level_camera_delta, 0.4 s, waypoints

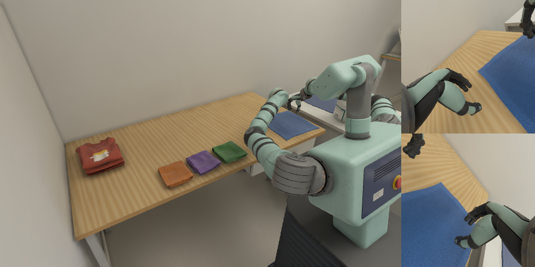R 516 653 1218, 4 100 1, -50 1 87, 38, tips 13 14 104, 18 65 105, 4 65 105. L 343 653 1127, 14 99 6, 47 -2 -88, 38, tips 13 -14 104, 17 -65 105, 4 -64 105. Base. Camera 1523, -2 55 84, 100 4 0

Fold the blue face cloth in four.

R568517537506502495501t500500500i500500500m499500500 L547516530502498503501t500500500i500500500m500500500 B500500500
